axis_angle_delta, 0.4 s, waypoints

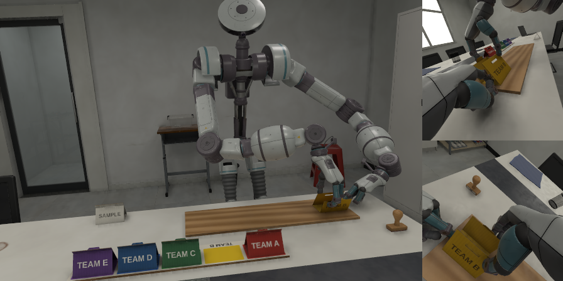R 583 177 81, -25 -4 -97, 96 12 -25, 58, tips 21 19 153, 30 97 155, 6 97 154. L 524 331 -7, -13 -42 -90, -57 77 -28, 0, tips 44 -96 117, 40 -136 150, 7 -50 80. Base. Camera 1549 -427 564, -97 15 -21, 16 99 -6

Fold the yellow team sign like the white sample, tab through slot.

right position: -2.2 1.4 0.2; rotation: 0.06 -0.20 0.98 18.5; gripper: 5.7; thumb: 0.0 0.1 0.0; index: 0.0 0.0 0.0; middle: 0.0 0.1 0.0
left position: -0.2 0.1 -0.8; rotation: 0.89 0.46 0.02 2.3; thumb: 0.0 0.0 0.0; index: -0.5 1.2 0.4
base: 0.0 0.0 0.0
